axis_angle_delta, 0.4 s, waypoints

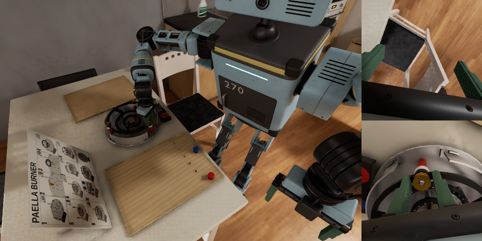R 350 -375 95, 0 -1 -100, 95 32 -1, 33. L 465 336 354, 0 0 -100, 0 100 0, 110. Base. Camera 762 269 815, -51 -50 -70, -69 72 -1

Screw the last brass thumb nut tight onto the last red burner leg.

right position: 0.0 -0.1 0.0; rotation: 0.00 0.01 1.00 54.0
left position: 0.0 0.0 0.0; rotation: 0.13 -0.53 -0.84 0.1
base: 0.0 0.0 0.0
